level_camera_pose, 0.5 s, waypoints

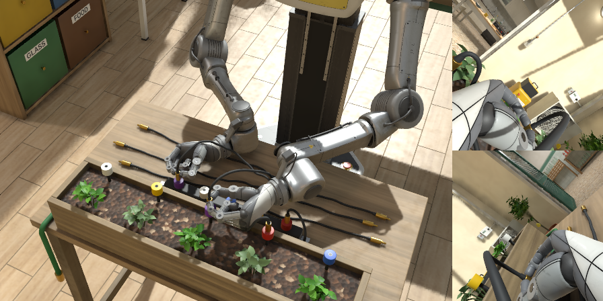R -116 1022 885, -35 1 -94, -94 3 35, 0, tips 18 41 121, 19 62 122, 7 49 68, -11 47 60. L -32 923 726, -98 1 19, 19 -3 98, 0, tips 18 -41 122, 19 -62 122, 7 -48 68, -11 -47 60. Base. Camera 1097, 1 72 69, 100 -1 0
R471755471465501406406503535000t500500500i500500500m500500500r500500500 L492731431402501519519497598000t500500500i500500500m500500500r500500500 B500500500

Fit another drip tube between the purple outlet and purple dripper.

R471755471465501406406504535002t500497499i500503500m500499501 L492731431402501519519497598009t499509501i499494502m500501511r500503513
